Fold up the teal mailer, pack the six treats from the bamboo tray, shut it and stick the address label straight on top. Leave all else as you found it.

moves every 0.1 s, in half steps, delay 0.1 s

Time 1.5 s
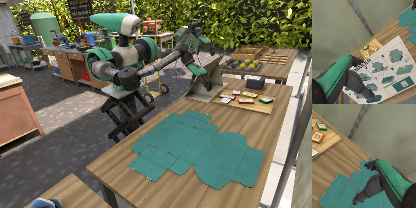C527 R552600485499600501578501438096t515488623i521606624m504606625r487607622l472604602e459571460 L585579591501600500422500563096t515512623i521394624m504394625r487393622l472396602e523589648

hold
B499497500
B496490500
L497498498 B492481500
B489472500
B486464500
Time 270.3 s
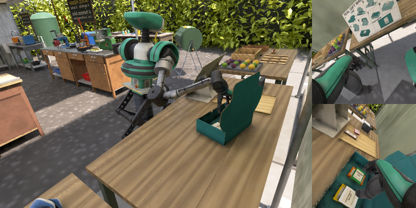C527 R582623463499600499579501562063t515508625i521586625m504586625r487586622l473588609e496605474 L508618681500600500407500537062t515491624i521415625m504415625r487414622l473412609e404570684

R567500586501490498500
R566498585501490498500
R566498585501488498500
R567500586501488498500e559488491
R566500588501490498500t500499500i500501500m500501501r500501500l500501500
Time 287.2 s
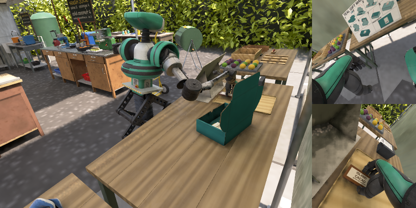C527 R618643545495600504566500575046t516518624i521578625m504578625r487578622l472575609e538599475 L508618681499600500407500537062t515491624i521415625m504415625r487414622l473412609e404570684

R496440430500506500500
R495458407499508502500
R496468396501510503500e459508489
R493472392499510502500e461504490
R488474393500508500500e461506493
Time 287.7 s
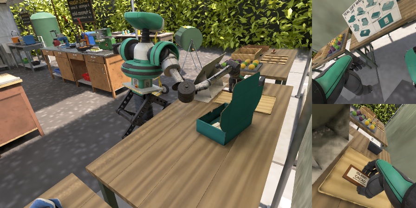C527 R617627522495600505571500570046t516518624i521578625m504578625r487578622l472575609e528602473 L508618681500600500407500537062t515491624i521415625m504415625r487414622l473412609e404570684

R479476395500508500500
R466482397499508502500t498514498
R456488400499508502500
R446496405499506502500
R437500407499506502500
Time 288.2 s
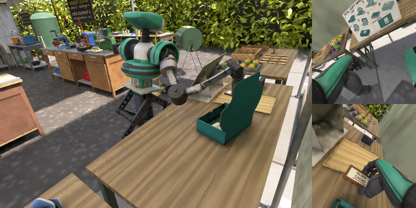C527 R609623497496600506576500565046t515517624i521578625m504578625r487578622l472575609e518604473 L508618681500600500407500537062t515491624i521415625m504415625r487414622l473412609e404570684

R433500409499506502500
R432500411499504502500e444498501
R434502412499504502500
R434502412499506502500
R432502411500506500500
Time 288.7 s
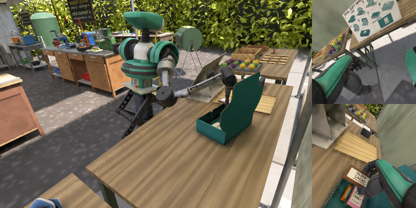C527 R589623471496600505579500561046t514517624i521578625m504578625r487578622l472575609e500606474 L508618681500600500407500537062t515491624i521415625m504415625r487414622l473412609e404570684

R432502411500506500500
R434502412499506502500
R438500420501504503500
R461500450t501514498r501497499
hold
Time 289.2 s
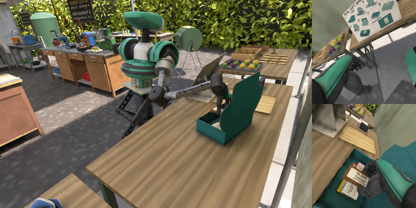C527 R571623448496600506582500557046t514517624i521578625m504578625r487578622l472575609e493603474 L508618681500600500407500537062t515491624i521415625m504415625r487414622l473412609e404570684

R500500500
hold
hold
hold
R500530500
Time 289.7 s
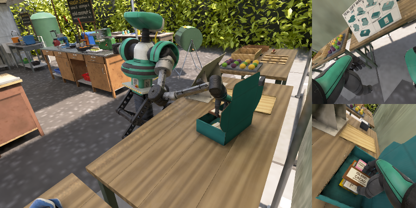C527 R571623448496600506582500557046t515517624i521578625m504578625r488577621l472575609e493603474 L508618681500600500407500537062t515491624i521415625m504415625r487414622l473412609e404570684

R499560502
R499570502500502500500
R499562502
R499546502
R497530501
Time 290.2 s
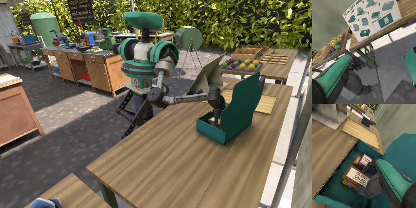C527 R571639448495600506583500556046t515517624i521578625m504578625r488577621l472575609e492609478 L508618681500600500407500537062t515491624i521415625m504415625r487414622l473412609e404570684

R500514500
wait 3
R500502500t500507499i500497500m500498500r500499500
Rt499500500i500500501m500499500r500500501
Rt500499500i500501500m500501500r500501500l500501500
Rt500499500i500502500m500502500r500502500l500502500
Rt500499500m500502500l500503500
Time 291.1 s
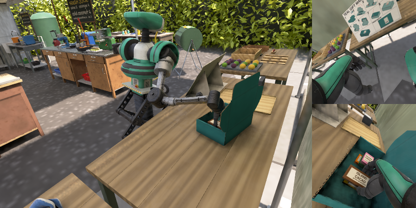C527 R571641448496600506583500556049t515515624i521579625m504579625r488579621l472576609e492609479 L508618681500600500407500537062t515491624i521415625m504415625r487414622l473412609e404570684

Rl500502500
R500498500t500497500i500503500m500503500r500503500l500503500
Ri500502500m500502500
Rt500497500l500506500
hold
Rt500496500i500503500m500503500r500503500l500504500
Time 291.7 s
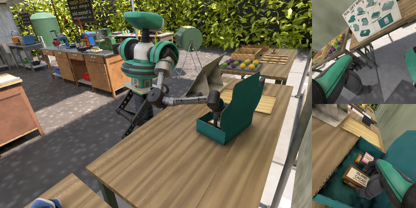C527 R571641448496600506583500556055t515512624i521582625m504582625r488582621l473582610e492609479 L508618681500600500407500537062t515491624i521415625m504415625r487414622l473412609e404570684

Rt500497500l500504500
hold
Rr500501500
R500488500
R500468500
R501446503
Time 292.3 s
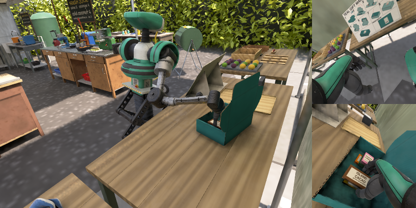C527 R571639448496600506583500556061t515509624i521585625m504585625r488585622l473587610e492608478 L508618681500600500407500537062t515491624i521415625m504415625r487414622l473412609e404570684

R498426506
R495426525498498499500t500501500i500499500m500499500r500499500
R492446555497496498500
R489466577497496498500t500502500r500498500l500498500
R487480588498496499500t500507500i500497500m500498500
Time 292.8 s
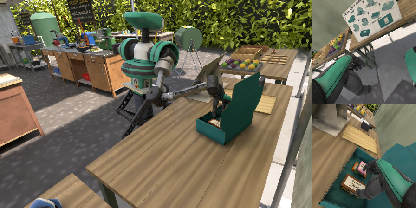C527 R570623456497600504582500558060t515509624i521584625m504584625r488584622l473587610e488607478 L508618681499600500407500537062t515491624i521415625m504415625r487414622l473412609e404570684

R487488590498496499500t500501500i500499500m501500500r500498500l500497500e467514524
R489490591498496496500t500505500i500497500m500498500
R488490593498496496500t500501500m500498500r500498500
R488488593498494499500t500503500m500499500l500499500
R491492571498496499500t500499500m500498500
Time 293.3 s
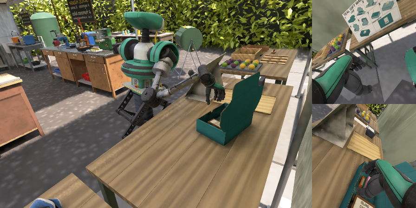C527 R567619479499600500580500560052t515514624i521581625m504582625r488582622l473584610e482610484 L508618681500600500407500537062t515491624i521415625m504415625r487414622l473412609e404570684

R495496533
Rm500499500
hold
hold
hold
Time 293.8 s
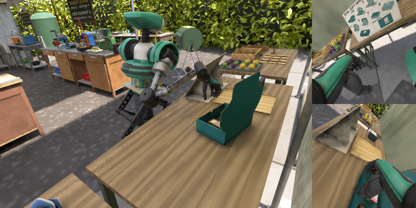C527 R566618488500600499579501562052t515514624i521580625m504580625r488581622l473583610e480612486 L508618681500600500407500537062t515491624i521415625m504415625r487414622l473412609e404570684

B499500499
B492503491
B479507476
B465512460
B455516449
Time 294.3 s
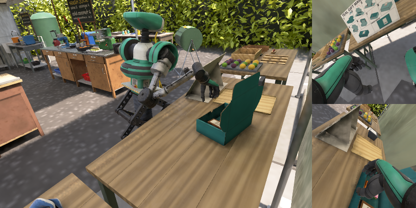C527 R557619481499600499582501558052t515514624i521580625m504580625r488581622l473583610e466611482 L509618677499600500409499541062t515491624i521415625m504415625r487414622l473412609e403570685

B450518443
B451518444
B457516450
B468512462
B481506479
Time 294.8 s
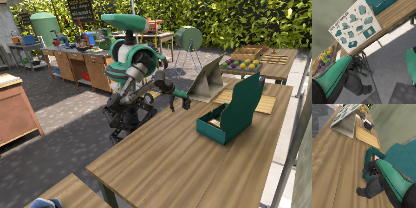C527 R510618458500600500591500540052t515514624i521580625m504580625r488581622l473583610e425612477 L502617659500600500419500558062t515491624i521415625m504415625r487414622l473412609e402570688

B493501491
B498498491
B497496483
B494493474
B492491466
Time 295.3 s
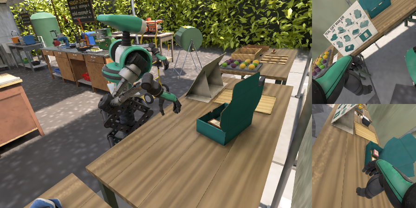C527 R502618452499600500594501535052t515514624i521580625m504580625r488581622l473583610e417612475 L505618653499600500423499563062t515491624i521415625m504415625r487414622l473412609e407570687

B490489458
B489488449
B488486442
B486485436
B484484431
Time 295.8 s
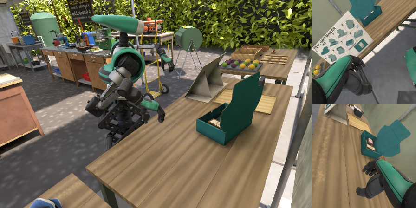C527 R480618434499600500598501519052t515514624i521580625m504580625r488581622l473583610e402612472 L516618632499600500434500575062t515491624i521415625m504415625r487414622l473412609e424570683

B483483426
B483482423
B482481420
B481481419
B481481419
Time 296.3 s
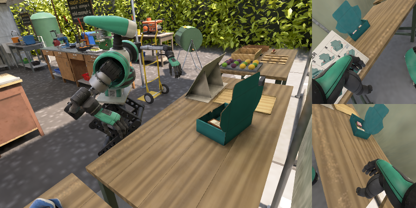C527 R436618414499600500600501491052t515514624i521580625m504580625r488581622l473583610e372612471 L526618594499600500457500590062t515491624i521415625m504415625r487414622l473412609e452570668

B482481420
B482481421
B483482424
B484483429
B485485434
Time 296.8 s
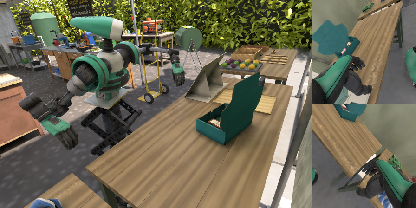C527 R381618406500600500591500459052t515514624i521580625m504580625r488581622l473583610e337612482 L525618547500600501489499599062t515491624i521415625m504415625r487414622l473412609e480570639

B486486439
B488487446
B490488453
B491491461
B493493470
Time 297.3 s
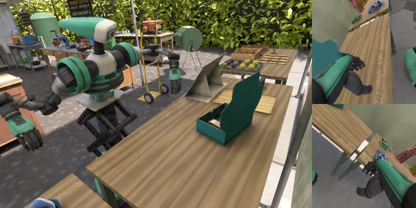C527 R346618410500600500581500441052t515514624i521580625m504580625r488581622l473583610e320612494 L516618519500600501510499600062t515491624i521415625m504415625r487414622l473412609e491570619

B496495479
B498497487
hold
hold
hold
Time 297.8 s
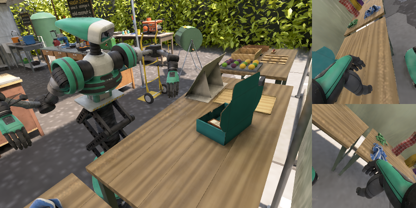C527 R337618413500600500577500437052t515514624i521580625m504580625r488581622l473583610e316612497 L513618512500600501515499599062t515491624i521415625m504415625r487414622l473412609e493570615

hold
R500500500
hold
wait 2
R500492500e499494502 L500490500e499496502
R499476502e494480501 L500474500e497488501
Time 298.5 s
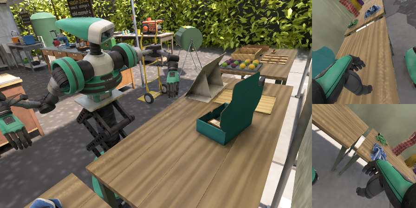C527 R337618413500600500577501437052t515514624i521580625m504580625r488581622l473583610e316611497 L513618512500600501515500599062t515491624i521415625m504415625r487414622l473412609e493569615

R497460501498500499500e491466499 L499456502498500499500e494484501
R497450501e488460497 L497448501e496486499
R500454500e489460495 L499454502e496490495
R502458501e491462496 L500460500e497490493
R503464499e494464498 L501466498e497490493
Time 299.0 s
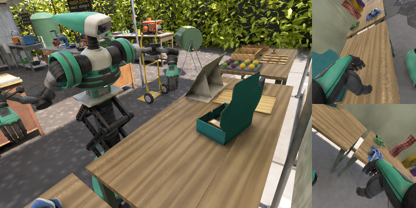C527 R337607413500600500577500437052t515514624i521580625m504580625r488581622l473583610e313601496 L512606512500600500515500599062t515491624i521415625m504415625r487414622l473412609e492566614

R501466498e494464498 L501468498e496490492
R500474500502500501500e497466501 L500476500e496490492
R500488500e501480503 L500490500502500501500
L500500500
hold
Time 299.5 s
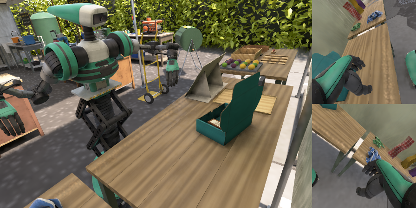C527 R337600413500600500578501437052t515514624i521580625m504580625r488581622l473583610e313594496 L513600512500600500515500599062t515491624i521415625m504415625r487414622l473412609e491564613

hold
hold
R537500484500488500500t500498500i500501500m500501500r500501500l500501500 L524512468498484499500t500498500i500502500m500502500r500502500l500502500
R576502469500478500500t500497500i500502500m500502500r500502500l500502500 L551526435499470497500t501493500i500504500m500501500r500506500l500505500
R593504462500474500500m500502500 L562532419500464500500t500497500i500503500m500502500r500502500l500502500
